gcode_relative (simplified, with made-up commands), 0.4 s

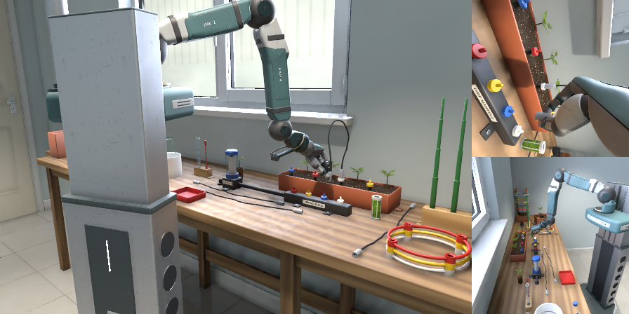R 411 -445 127, -7 -60 -80, 96 -25 10, 2, tips 15 33 124, 16 56 125, 7 45 62. Base. Camera -791 -603 459, 90 37 -22, 37 -93 -2

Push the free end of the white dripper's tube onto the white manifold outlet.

G91 G1 X-14.8 Y-33.3 Z-23.8 A-3.2 B2.9 C0.2 S0.3
